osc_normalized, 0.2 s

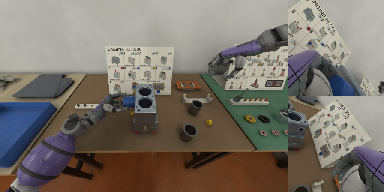R 530 -317 1043, 0 0 -100, 71 71 0, 38, tips 15 20 124, 24 73 125, 6 74 125, -10 40 66. L 470 78 939, 2 -100 1, -99 -2 -13, 43, tips 15 -18 124, 25 -75 126, 7 -76 126, -11 -43 56. Base. Head 0 45. Camera 182 0 1266, 71 0 -71, 0 -100 0

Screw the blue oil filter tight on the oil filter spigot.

[0.000, 0.000, 0.000, 0.000, 0.000, 0.000, 0.19, 0.000, 0.000, 0.000, 0.000, 0.000, 0.000, 0.000, 0.000, 0.000, 0.000, 0.000, 0.000, 0.004, -0.006, 0.001, 0.000, 0.335, 0.004, 0.06, -0.001, 0.022, 0.002, 0.001, -0.013, 0.000, 0.001, -0.017, 0.002, 0.000, 0.000, 0.000, 0.000, 0.000, 0.000, 0.000, 0.000]
